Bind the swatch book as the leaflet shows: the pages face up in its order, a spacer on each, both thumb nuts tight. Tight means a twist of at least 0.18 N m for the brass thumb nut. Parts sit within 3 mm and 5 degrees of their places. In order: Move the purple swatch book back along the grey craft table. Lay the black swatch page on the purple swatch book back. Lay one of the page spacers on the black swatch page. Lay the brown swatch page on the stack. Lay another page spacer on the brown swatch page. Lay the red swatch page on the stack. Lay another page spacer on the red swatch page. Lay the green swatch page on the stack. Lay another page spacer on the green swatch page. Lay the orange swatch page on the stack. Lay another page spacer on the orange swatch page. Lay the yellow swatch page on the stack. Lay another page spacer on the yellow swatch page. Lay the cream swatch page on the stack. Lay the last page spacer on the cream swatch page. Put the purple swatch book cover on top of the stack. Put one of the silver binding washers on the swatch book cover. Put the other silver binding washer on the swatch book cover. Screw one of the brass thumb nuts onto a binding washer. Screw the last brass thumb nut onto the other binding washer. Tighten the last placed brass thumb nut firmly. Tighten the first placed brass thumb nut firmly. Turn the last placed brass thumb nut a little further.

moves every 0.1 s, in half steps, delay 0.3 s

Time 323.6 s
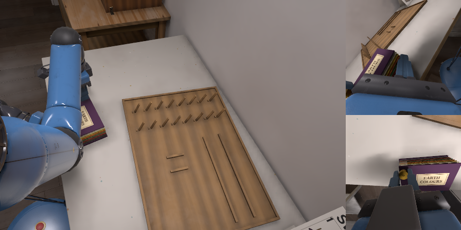C554 R441671390500600501542501409024e453617311 L439679348591535477459566438000e352623298

hold
hold
R498498499499542502500
R498498499499584502500
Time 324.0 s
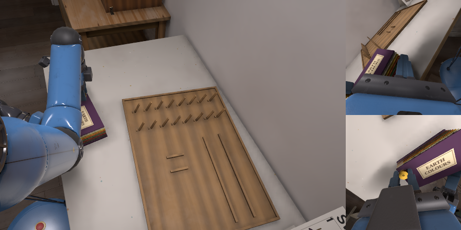C554 R441671390499600501510501400024e453617311 L439679348591535477459566438000e352623298

R498498499499602502500
R498500499499606502500
R498500499499604502500
R498500499499592502500
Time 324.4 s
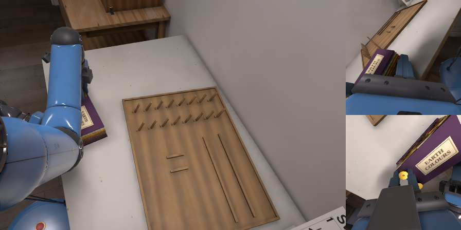C554 R441671390499600501478500402024e453617311 L439679348591535477459566438000e352623298

R500500500499556502500
R500500500499520502500
hold
hold
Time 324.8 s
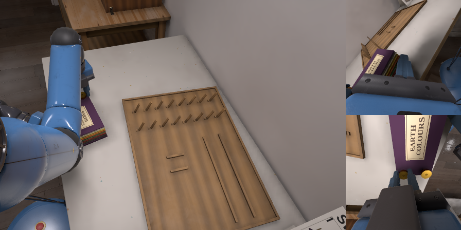C554 R441671390500600501414500449024e453617311 L439679348591535477459566438000e352623298

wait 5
R500502500499500502514
R500502500499500502511
hold
L500500500
hold
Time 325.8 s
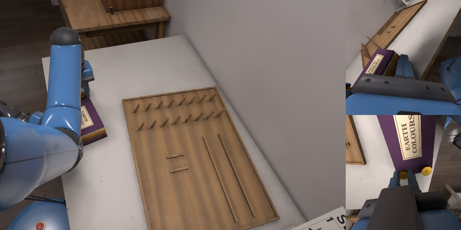C554 R441671390499600501412500452024e453617311 L439679348591535477459566438000e352623298

hold
R500498500500480500500
R500498500500448500500
R500500500501420498500
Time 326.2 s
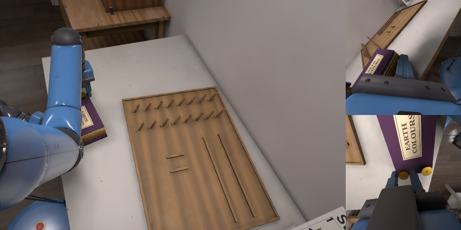C554 R441671390499600500412499452035e453617311 L439679348591535477459566438000e352623298

R500500500503402499500
R498500499502394501500
R500500500500392500500
R500498500501392498500
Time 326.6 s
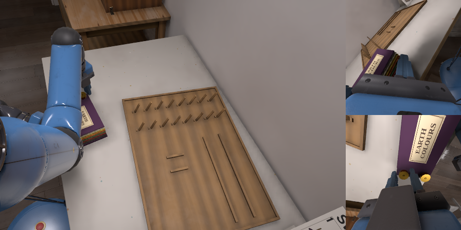C554 R441671390499600501451500413035e453617311 L439679348591535477459566438000e352623298

R500498500501392498500
R500500500501392498500
R500500500502392501500
R500500500502392501500
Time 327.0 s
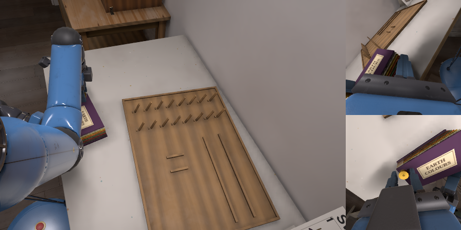C554 R441671390499600500532501405035e453617311 L439679348591535477459566438000e352623298

R500500500501392498500
R500498500501392498500
R500498500501390498500
R501500498503396499500
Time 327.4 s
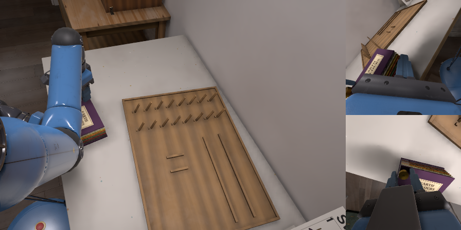C554 R441671390499600501591501459035e453617311 L439679348591535477459566438000e352623298

R501500498502408501500
R500500500500436500500
R499500502501472498500
hold
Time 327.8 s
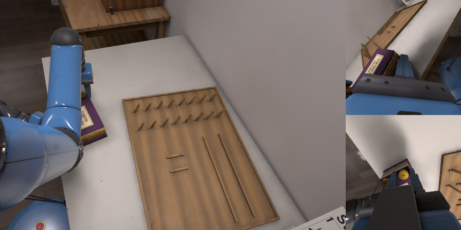C554 R441671390499600501596501528035e453617311 L439679348591535477459566438000e352623298

R500498500500500500500
hold
hold
hold
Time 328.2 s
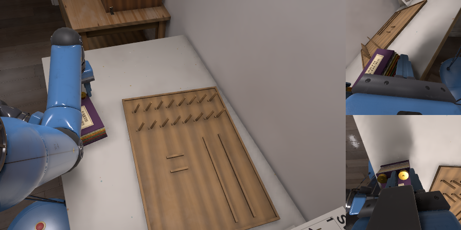C554 R441671390499600501588500547035e453617311 L439679348591535477459566438000e352623298

R500500500500500500465
hold
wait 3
R501500498
hold
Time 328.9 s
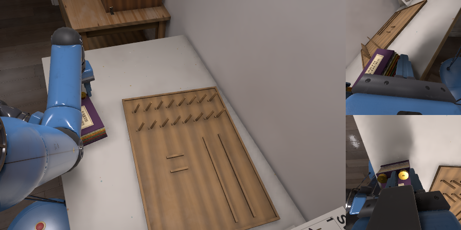C554 R441671390499600501588501547025e453617311 L439679348591535477459566438000e352623298

hold
R501500498500542500500
R501500498497584501500
R501500498497600501500
R501500498499606502500
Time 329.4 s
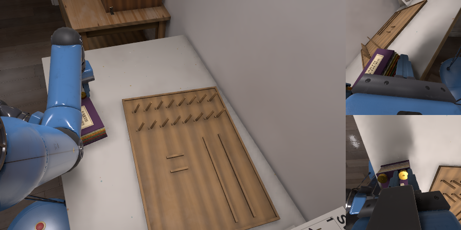C554 R441671390499600501593501536024e453617311 L439679348591535477459566438000e352623298

R499500497499604502500
R498500499499594502500
R498500499499556502500
R498500499499520502500
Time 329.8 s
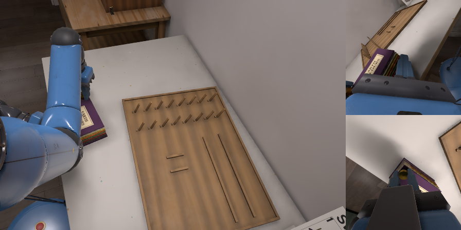C554 R441671390500600501591501459024e453617311 L439679348591535477459566438000e352623298

R498500499499504502500
hold
hold
R499500497499542502500
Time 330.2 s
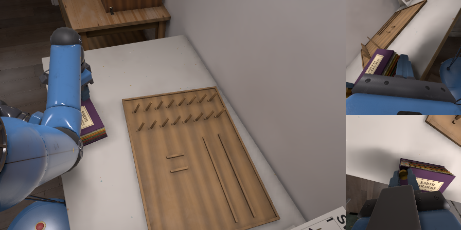C554 R441671390500600501578501438024e453617311 L439679348591535477459566438000e352623298

R499500497499584502500
R498500499499602502500
R498500499499606504500
R498500499499604504500
R500500500499596502500
